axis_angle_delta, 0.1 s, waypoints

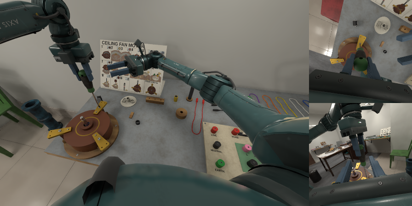R 578 5 253, -14 99 0, 99 14 1, 48. L 563 110 250, 0 0 -100, -36 -93 0, 32. Base. Head -18 46. Camera 106 -25 506, 66 -22 -72, -32 -95 0

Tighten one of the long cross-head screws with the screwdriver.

right position: 0.0 0.0 0.0
left position: 0.1 0.0 0.2; rotation: -0.03 -0.02 1.00 18.2; gripper: 0.0
base: 0.0 0.0 0.0
head: 0.4 -0.6
